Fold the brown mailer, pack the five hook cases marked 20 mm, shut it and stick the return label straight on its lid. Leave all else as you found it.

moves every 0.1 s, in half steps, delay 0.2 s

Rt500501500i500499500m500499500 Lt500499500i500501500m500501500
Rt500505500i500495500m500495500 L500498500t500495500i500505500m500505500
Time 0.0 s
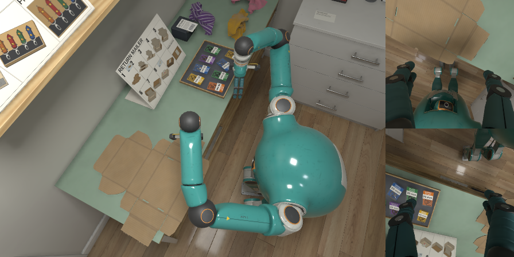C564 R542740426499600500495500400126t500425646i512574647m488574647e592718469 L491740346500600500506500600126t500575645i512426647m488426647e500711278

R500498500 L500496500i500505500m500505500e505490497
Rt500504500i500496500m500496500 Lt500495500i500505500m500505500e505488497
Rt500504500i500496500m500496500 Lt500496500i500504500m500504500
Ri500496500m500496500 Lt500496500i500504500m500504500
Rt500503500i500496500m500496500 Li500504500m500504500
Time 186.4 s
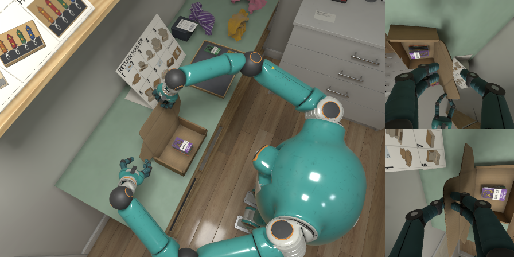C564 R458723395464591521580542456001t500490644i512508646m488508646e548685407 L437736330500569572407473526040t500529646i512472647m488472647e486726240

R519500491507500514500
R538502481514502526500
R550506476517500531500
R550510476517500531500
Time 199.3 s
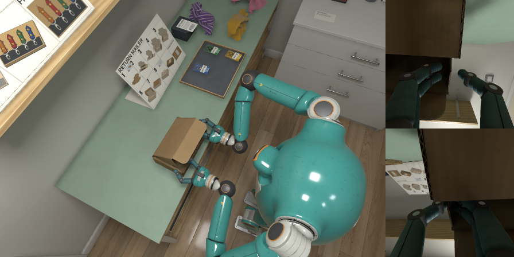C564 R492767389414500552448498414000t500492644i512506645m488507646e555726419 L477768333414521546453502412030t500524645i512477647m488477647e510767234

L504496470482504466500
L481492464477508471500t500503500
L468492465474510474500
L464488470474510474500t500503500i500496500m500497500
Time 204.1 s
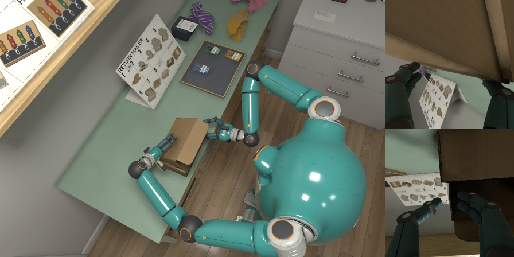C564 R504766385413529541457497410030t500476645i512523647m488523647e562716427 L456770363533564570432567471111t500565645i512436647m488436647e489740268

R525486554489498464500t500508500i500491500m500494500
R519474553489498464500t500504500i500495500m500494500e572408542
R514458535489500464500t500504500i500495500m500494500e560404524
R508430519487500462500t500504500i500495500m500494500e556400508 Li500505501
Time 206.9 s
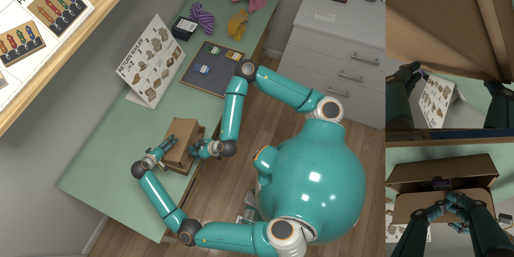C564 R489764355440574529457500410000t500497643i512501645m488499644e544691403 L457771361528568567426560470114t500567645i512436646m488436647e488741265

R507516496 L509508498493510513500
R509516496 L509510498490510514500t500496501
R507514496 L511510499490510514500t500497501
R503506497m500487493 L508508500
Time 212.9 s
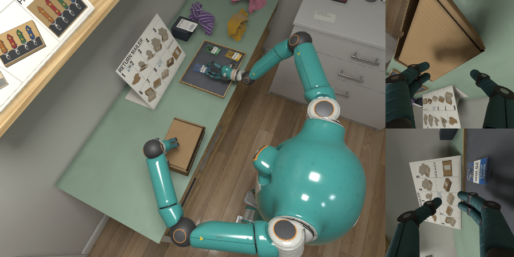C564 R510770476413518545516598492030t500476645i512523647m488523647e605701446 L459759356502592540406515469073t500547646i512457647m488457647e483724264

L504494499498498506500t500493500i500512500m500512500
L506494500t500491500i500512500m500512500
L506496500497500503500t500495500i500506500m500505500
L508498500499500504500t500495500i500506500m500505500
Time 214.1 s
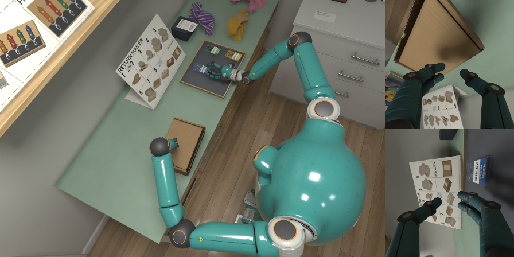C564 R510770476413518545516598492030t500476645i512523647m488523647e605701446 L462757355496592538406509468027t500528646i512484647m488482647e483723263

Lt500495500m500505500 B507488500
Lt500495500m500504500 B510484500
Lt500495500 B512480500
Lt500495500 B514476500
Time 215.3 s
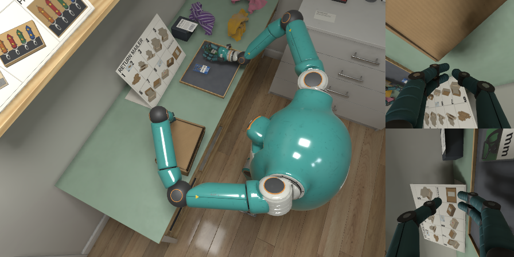C564 R507770513413518546516598492030t500476645i512523647m488523647e602701483 L458757393496592538405509469004t500512645i512491646m488491646e479723301

B522464499
B521465500
B520467500
B518470500
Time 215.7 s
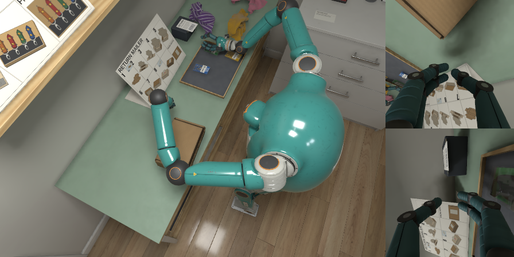C564 R505770532413518546516598491030t500476645i512523647m488523647e601701502 L457757411496592538405509469004t500511645i512490646m488490646e478723319

B516473499
B514476499
B512480500
B509484500
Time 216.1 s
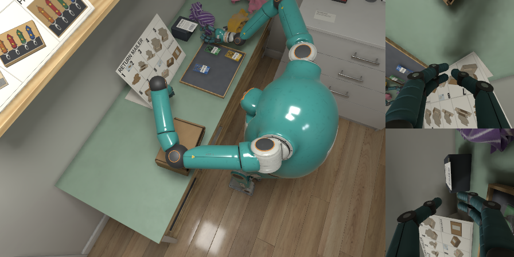C564 R504770546413518546516598491030t500476645i512523647m488523647e600701516 L455757426496592538405509469004t500511645i512490646m488490646e476723334

B507489500
B504493500
hold
hold
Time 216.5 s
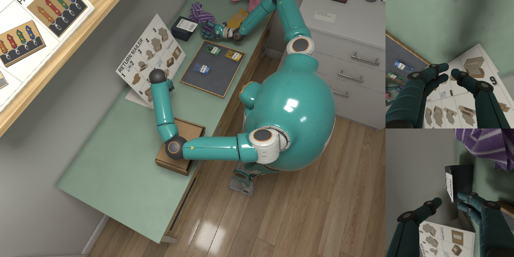C564 R504770552413518546516598491030t500476645i512523647m488523647e599701522 L455757432496592538405509469004t500511645i512490646m488490646e476723340

R498500501t500501500i500498500m500498500
R480512513t500502499i500497499m500497499
R462526527i500497499
R459522529t500501500m500499500
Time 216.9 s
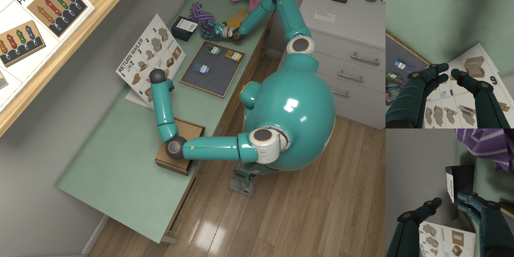C564 R502771553413518546515598492028t500477645i512522647m488522647e597702522 L455757432496592538405509469004t500511645i512490646m488490646e476723340

R467510522t500501500i500498500m500499500
R476502514i500497500m500498500
R481502508500500500500t500504500i500496500m500495500
R491502504
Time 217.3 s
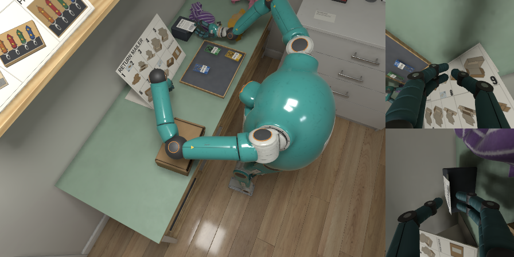C564 R495774559413518546515598492024t500478645i512519646m488520646e591706521 L455757432496592538405509469004t500511645i512490646m488490646e476723340

hold
Ri500498500
hold
Rt500504500i500496500m500495500
Ri500496500
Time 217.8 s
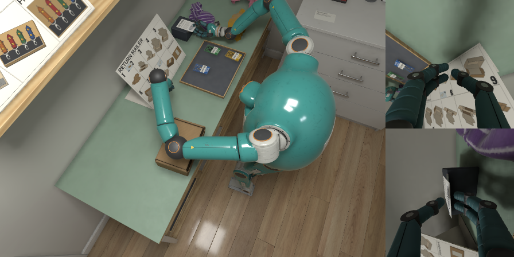C564 R493774559413518546515598492017t500482645i512515646m488516646e590707521 L455757432496592538405509469004t500511645i512490646m488490646e476723340

Ri500496500m500495500
Rt500504500i500496500m500495500
Ri500496500m500495500
Rt500504500i500496500m500495500
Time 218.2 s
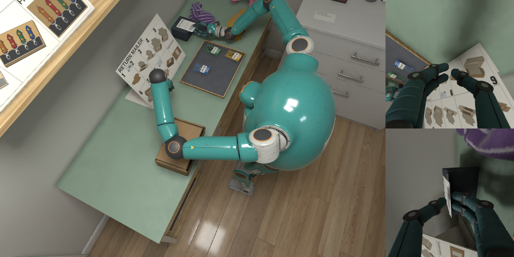C564 R493774559413518546515598492007t500486645i512511646m488510647e590707521 L455757432496592538405509469004t500511645i512490646m488490646e476723340

Rt500504500i500495500m500495500
Rt500504501
Rt500504501i500497500
Rt500501499i500499499m500498499
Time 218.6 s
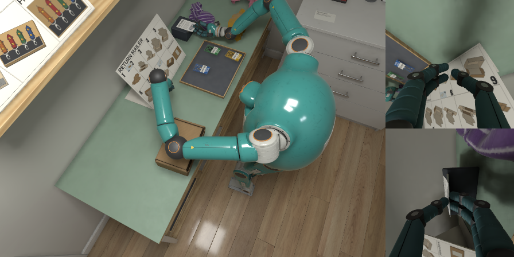C564 R493774559413518546515598492000t500490645i512506647m488506647e590707521 L455757432496592538405509469004t500511645i512490646m488490646e476723340

R498500501m500497498
hold
Rm500499499
Rm500499500
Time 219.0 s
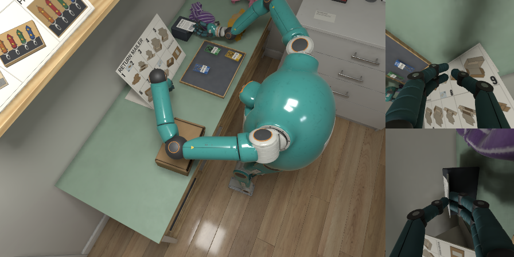C564 R493774559413518546515598492000t500490645i512505646m488505646e590707521 L455757432496592538405509469004t500511645i512490646m488490646e476723340

R500494500497500495500
R499484502493500486500
R499474502491500479500
R499468502488500474500
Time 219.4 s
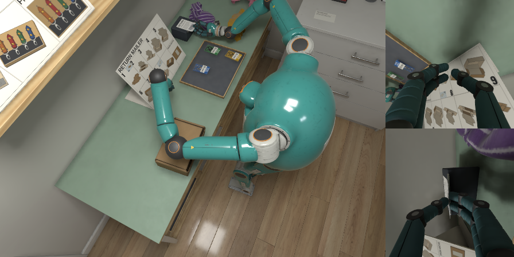C564 R493773559414523545520597489000t500490645i512506646m488505647e591704521 L455757432496592538405509469004t500511645i512490646m488490646e476723340

R499464502486500474500e518448496
R499456502488500476500e514446493
R498448499488500476500e505436487
R498438499490500477500e495426480
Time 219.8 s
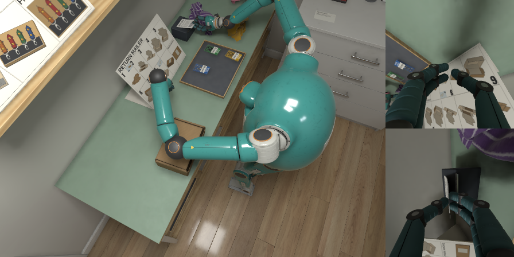C564 R493767559419540543535592481000t500490645i512506646m488505647e593695521 L455757432496592538405509469004t500511645i512490646m488490646e476723340

R502432499492500483500e494424476
R507432498494500490500e498430475
R509436496498500493500e511446480
R507456498499500496500e511468488
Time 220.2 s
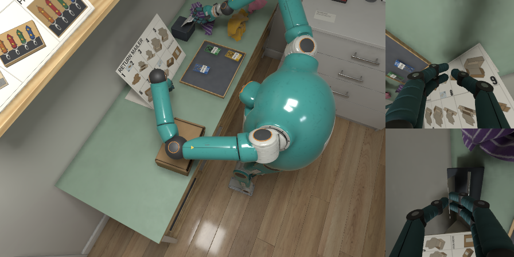C564 R494752559425554539548584475000t500490645i512506646m488505647e594677516 L455757432496592538405509469004t500511645i512490646m488490646e476723340

Ri500500501
R500500500
hold
Ri500499499
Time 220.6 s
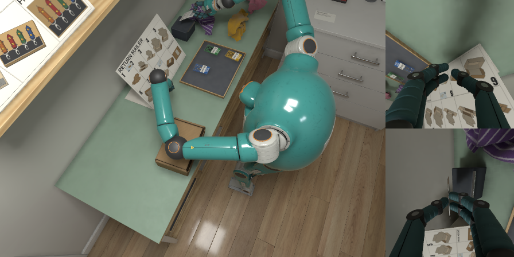C564 R495747558426556538550583474000t500490645i512506647m488505647e596673514 L455758432497592538405509469004t500511645i512490646m488490646e476724340

hold
hold
R499500502
hold
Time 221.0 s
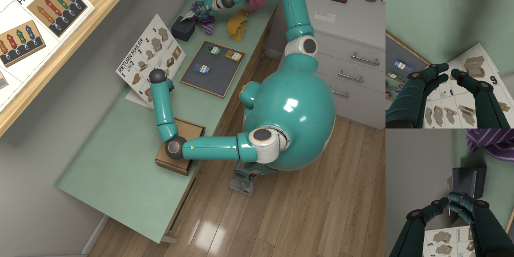C564 R495746558426556538549583474000t500490645i512506646m488505647e596673514 L455757432496592538405509469004t500511645i512490646m488490646e476723340

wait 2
B499501500
B497504500
R500500500 B494509500
B491514500
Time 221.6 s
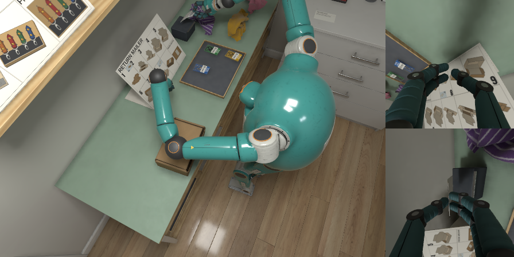C564 R495746558426556538549583474000t500490645i512506646m488505647e596673513 L455758432496592538405509469004t500511645i512490646m488490646e476723339

B488519500
Rm500498499 B486523500
B484526499
B482528499
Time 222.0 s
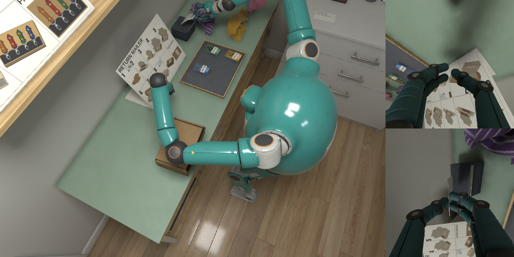C564 R496746550426556538549583474000t500490645i512506646m488505647e597673504 L456757424496592538405509469004t500511645i512490646m488490646e477723330

Rm500499499 B480531500
B478534500
B477536499
B476537499
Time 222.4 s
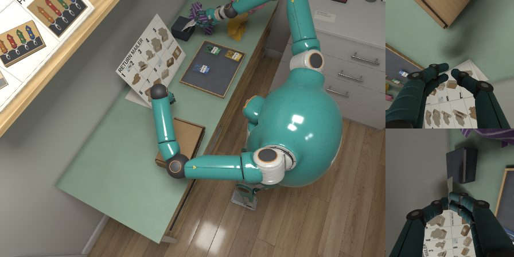C564 R498747535426556538549583474000t500490645i512506646m488505646e599673488 L458757409496592538405509469004t500511645i512490646m488490646e479723314

B476537500
B476537500
B476537500
B477536499
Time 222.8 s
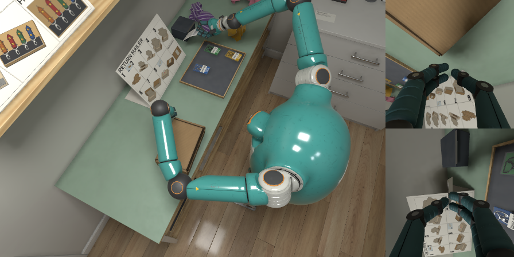C564 R500746516426556539549583474000t500490645i512506646m488505646e601673469 L460757390496592538405509469004t500511645i512490646m488490646e481723295

B478534499
B479532500
B481530500
B483527500
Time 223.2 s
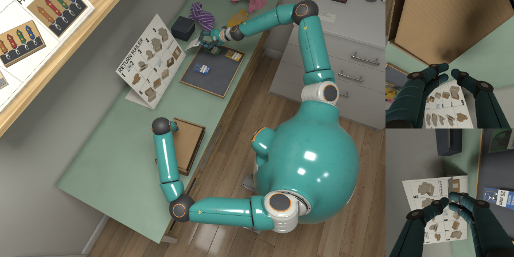C564 R503746498427556539549583474000t500490645i512506646m488505646e604673451 L462757372497592538405509469004t500511645i512490646m488490646e483723277

B485523499
B488519500
B490515500
B493511500
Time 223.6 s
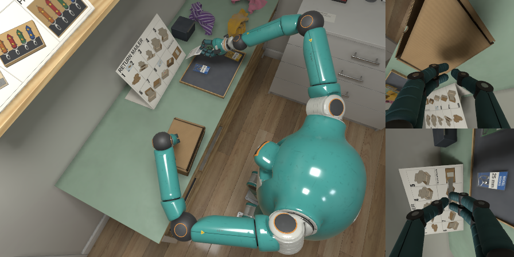C564 R505746484427556539549583474000t500490645i512506646m488505646e605673439 L464757358497592538405509470004t500511645i512490646m488490646e484724265

B496507500
hold
hold
hold
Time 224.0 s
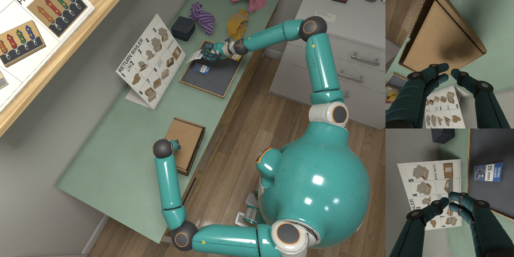C564 R505746479427556539549583474000t500490645i512506646m488505646e606673435 L465757353496592538405509469004t500511645i512490646m488490646e485723261

hold
hold
hold
hold
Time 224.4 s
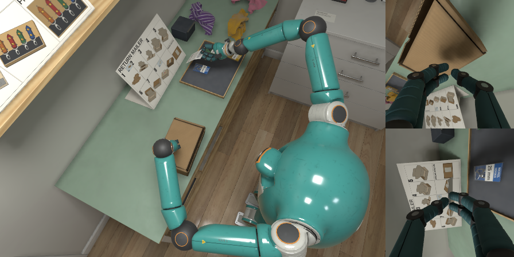C564 R505746480427556539549583474000t500490645i512506646m488505646e606673435 L464757354497592538405509469004t500511645i512490646m488490646e485723261

R500500494 L498502506
R494500453499498502500e514504504 L486510529500498500500
R486502412501498502500e522516510 L474516551
R485504393501498502500e515524512 L481512541499498502500
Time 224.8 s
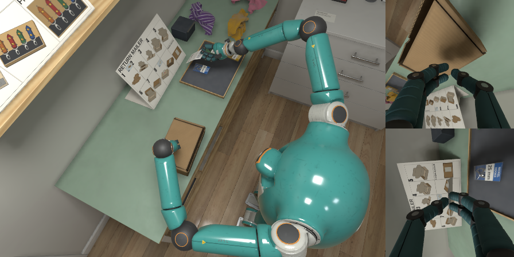C564 R505746478426555539549583474000t500490645i512506646m488505646e607673435 L464758355496592538405509469004t500511645i512490646m488490646e485723264

R483504390501498502500e507526512
R481500390501496502500e495530511
R481500390501496502500
R483504390501496504500
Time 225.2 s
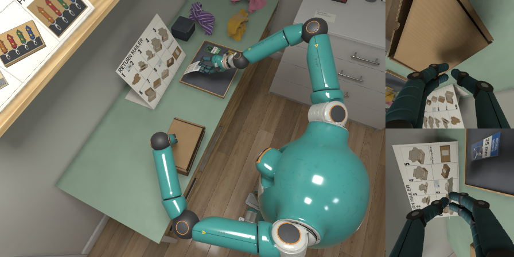C564 R501747455425553538548584476000t500490645i512506646m488505646e608679438 L461760361495592538406508468004t500511645i512490646m488490646e486723270

R481506390501496504500
R481504392501496504500
R480502394501496504500 L500500500
R482506396501496502500e426496474
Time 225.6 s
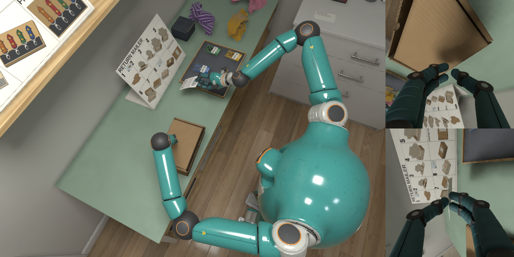C564 R496747431422551537546586478000t500490645i512506646m488505646e598680436 L461760361495592538406508468004t500511645i512490646m488490646e486723269

R481506400501496502500
R482506404501496504500
R483508409501496504500
R481508414
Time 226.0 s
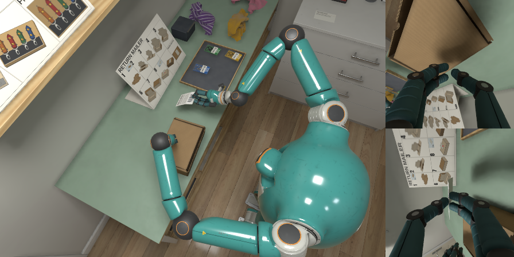C564 R492748408420548535544587480000t500490645i512506646m488505646e582680430 L461760361495592538406508468004t500511645i512490646m488490646e486723269

R483506417501496502500
R484508421503496505500e434508454
R482510427
R481516429500498500500
